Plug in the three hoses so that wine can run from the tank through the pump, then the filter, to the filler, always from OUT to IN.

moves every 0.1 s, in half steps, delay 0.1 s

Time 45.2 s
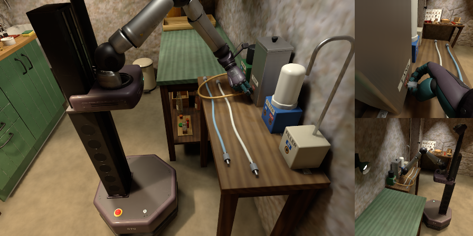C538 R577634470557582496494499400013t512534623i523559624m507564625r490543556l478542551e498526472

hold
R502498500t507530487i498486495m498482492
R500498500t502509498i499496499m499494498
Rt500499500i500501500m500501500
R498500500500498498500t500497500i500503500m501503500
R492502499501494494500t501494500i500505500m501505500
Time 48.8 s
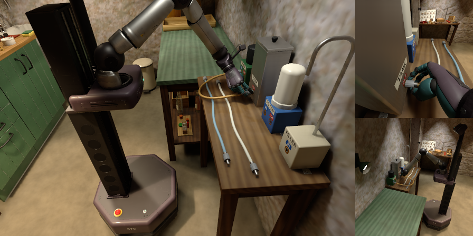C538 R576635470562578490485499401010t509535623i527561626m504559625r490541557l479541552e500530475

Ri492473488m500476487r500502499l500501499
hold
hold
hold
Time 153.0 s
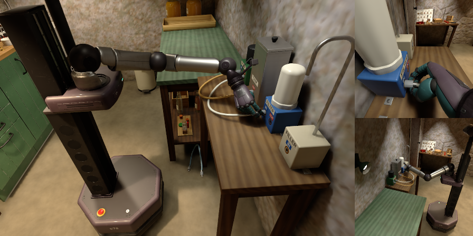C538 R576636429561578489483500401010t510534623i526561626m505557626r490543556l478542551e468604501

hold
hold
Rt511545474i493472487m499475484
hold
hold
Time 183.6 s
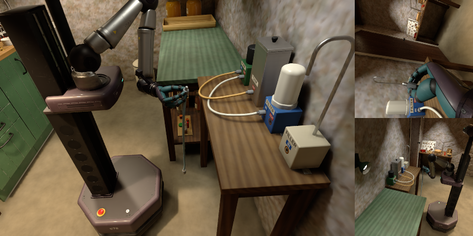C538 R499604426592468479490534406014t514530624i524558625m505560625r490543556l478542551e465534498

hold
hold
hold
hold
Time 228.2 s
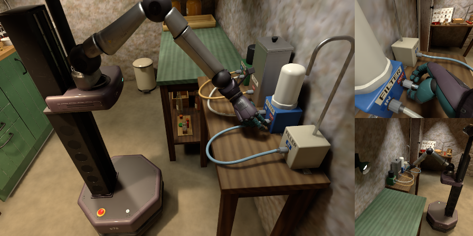C538 R574636413564577504506500400024t515527624i524566625m506566625r490541565l479539559e480532447

Rt500499500i499496500m500495500
Ri500496500m500495500
Ri500496500m500495500
Ri500501500m500495500
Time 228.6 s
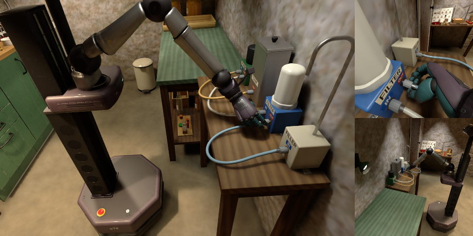C538 R574636413564577504506500400019t515527624i524562625m506560626r490540566l479539560e480532447

Ri500501500m500495500
Rm500494500
Rt501510498i499495499m500496498
Rt502522494i498489497m500491495r500500497l500500498
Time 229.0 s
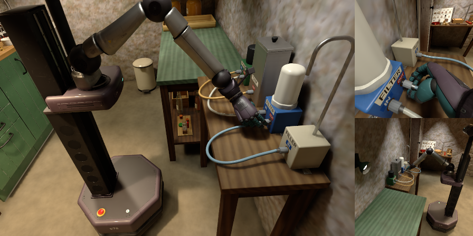C538 R574636413564577504506500400018t515526624i524562625m506555627r490540566l479539560e480532447

Rt502524492i498489496m499491493l501500497
R500498500500502500500t503527490i498488495m499488492r500500497
R504498501500504500500t504532487i498484494m499485492r500500497l501501497
R507498503500508500500t504534486i498483494m499484492
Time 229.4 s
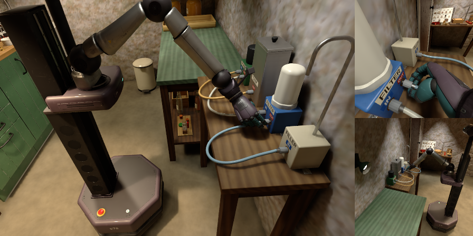C538 R575636413564577504506500400013t514530624i523560625m506555625r490540563l479539557e480532447

R511496504500512500500t505538483i497481493m498482490r500500497l500500498
R519494508500512500500t505543479i495478491m496479488r500500497l500500498
R527494509500512500500t506547474i495476489m495477486l500500498
R529496507500510500500i497475488m497476485r499501497l500501498
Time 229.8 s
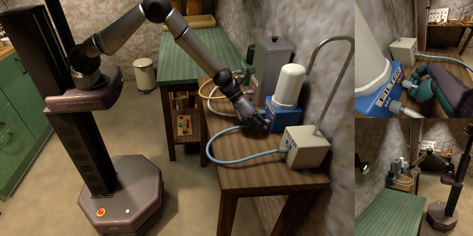C538 R575636413564577499500500400012t512530624i519560625m506555625r491540559l479540554e481533447

R531498508502510500500l500501498
R537496509502508500500
R534496512500510500500
R534496514500510498500t512547474i494477489m498475485r500502499l500501499
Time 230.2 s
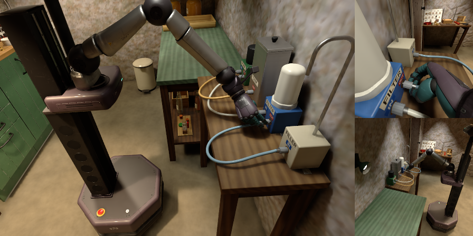C538 R575635413562578495493500400011t509530624i525557625m506555625r490541557l478541552e482535446

R532498516500512498500
R531498518500512498500
hold
hold
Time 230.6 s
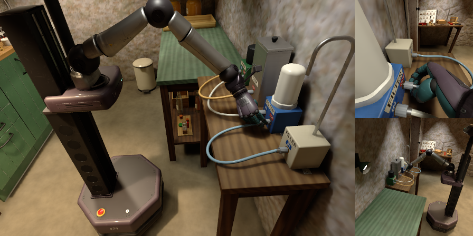C538 R576635413561579490485499401011t507531623i523557625m505556626r490543556l478542551e483537447

hold
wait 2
R526500513
R524500511503494496500
R527500509503492496500
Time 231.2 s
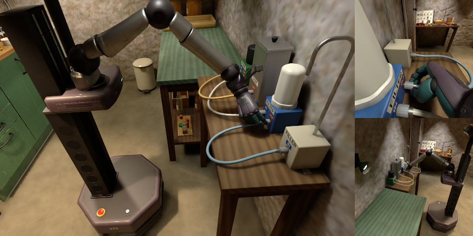C538 R576635413560579489483499401011t506532623i523558625m505557626r490543556l478542551e483538447

R531500508502490498500
R531500508500490498500
R531500506501490496500
R531500508501490496500
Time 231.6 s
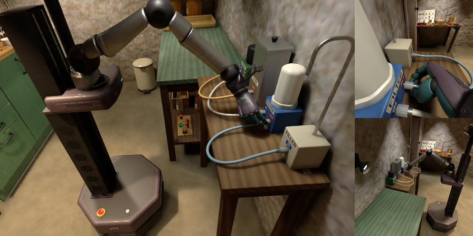C538 R576635413560579491486499401011t506532623i522558625m505557626r490543556l478542551e483537446

hold
hold
hold
R525502509
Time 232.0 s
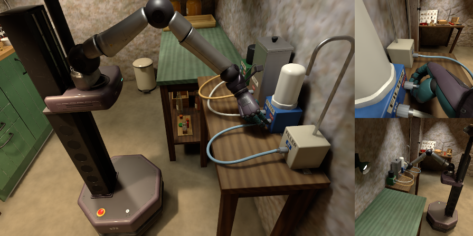C538 R577635413561579492488499401011t507532623i522558625m505556626r490543556l478542551e483537446

hold
R523502508
R517502507
R509500504
R500500502
R494500501
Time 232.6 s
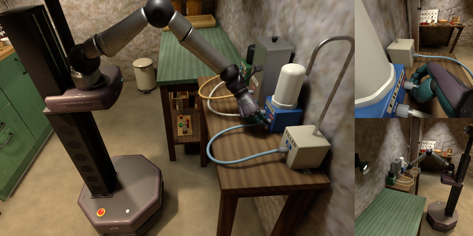C538 R577635413561579493489499401010t507532623i523558625m505556626r490543556l478542551e482536446

R494500501
Rt515544476i496476489
hold
hold
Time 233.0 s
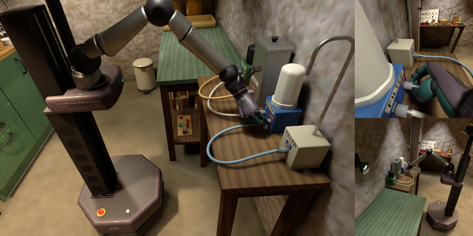C538 R576635413562578493489500401007t507534623i525557625m506556626r490543556l478542551e482535446

Rt514545475i494475488m498473484
R498498502500500500500
Rt514544476i494476488
R500500500t512533486i496485493m499483490r500499502l500499501
Rt509507498i499503498m500503496r500499503l501498505
Rt509488502i500516500m501517499r500498508
R496496499t510485502i501517500m501519499r500499505l501499507
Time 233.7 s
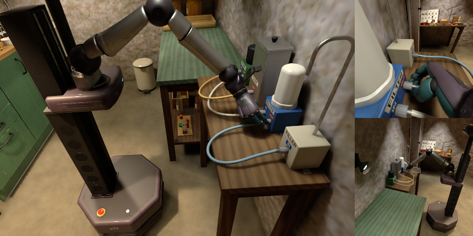C538 R576635413562578493490500401010t507534623i524560625m505559625r490542558l478540554e482535446

R492482499t510482501i500516500m501517500
R482470499t503491500i500506500m500506500r500500502
R467454502t500498500i500501500r500500502
R455442504t498502500i500498500m500498500r500500502
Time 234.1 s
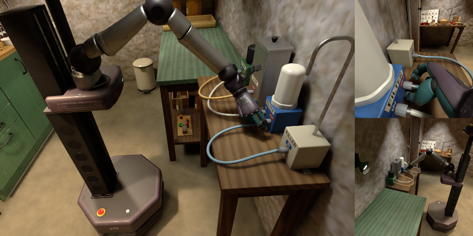C538 R575632413562578493489500401044t517517624i524576625m506576625r490541564l479539559e480531446

R440432507r500500502
R427424509m500499500e443418514
R419420511
R412420512
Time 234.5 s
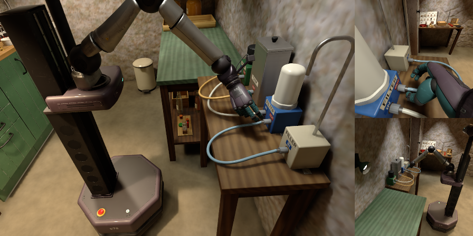C538 R566622414562578493490499401041t515519624i524575625m506574625r490541566l479539559e471519448

R414426513
R419432511
R427440511
R435448508
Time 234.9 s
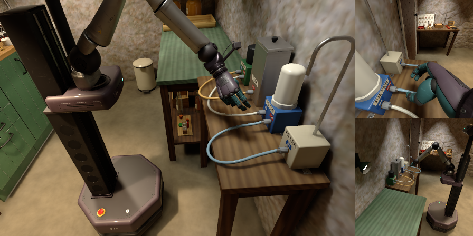C538 R553610416562578493489500401040t515519624i524575625m506574625r490541566l479539559e459507449

R446458506
R456466506
R471478503
hold
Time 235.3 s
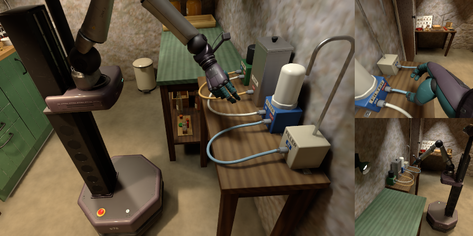C538 R544603418562578493489500401040t515519624i524575625m506574625r490541566l479539559e452501449

hold
hold
R498498500
hold
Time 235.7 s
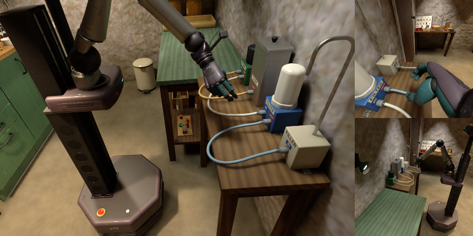C538 R543603418562578493489500401040t515519624i524575625m506574625r490541566l479539559e451501449

hold
hold
hold
hold
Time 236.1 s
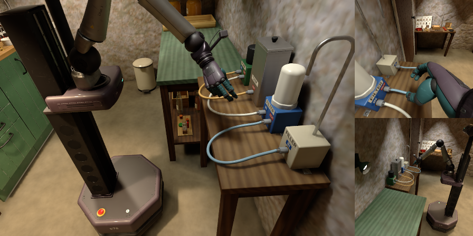C538 R543603418562578493489500401040t515519624i524575625m506574625r490541566l479539559e451501449

hold
hold
hold
hold
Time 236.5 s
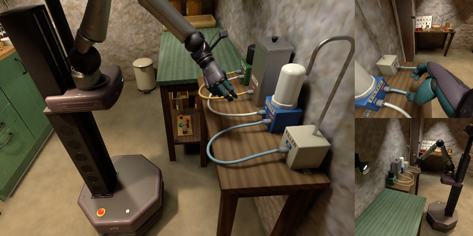C538 R543603418562578493489500401040t515519624i524575625m506574625r490541566l479539559e451501449

done
